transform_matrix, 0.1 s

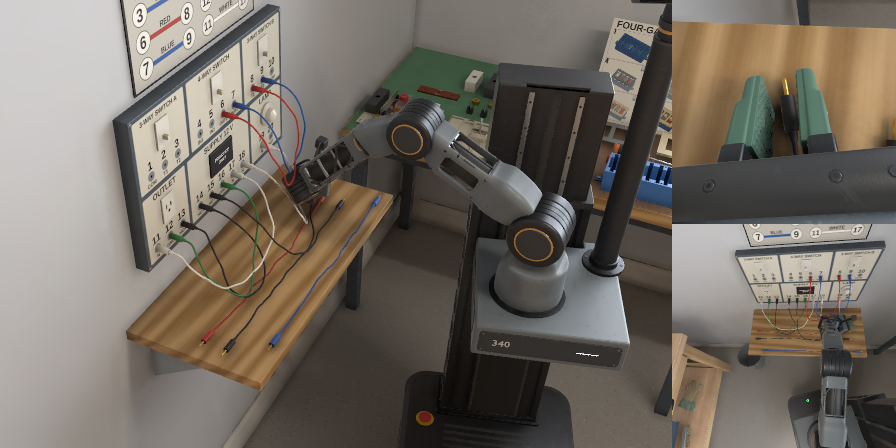R -266 -501 34, -84 4 -54, 5 100 0, 20. Base. Camera 1388 -236 1213, -78 -10 -62, -15 99 3
matrix: -0.538 0.045 -0.842 -0.266 0.025 0.999 0.038 -0.501 0.843 -0.001 -0.538 0.034; gripper: 0.020
base: 0.000 0.000 0.000

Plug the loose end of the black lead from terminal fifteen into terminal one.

matrix: -0.538 0.044 -0.842 -0.259 0.024 0.999 0.037 -0.499 0.842 0.000 -0.539 0.045; gripper: 0.030
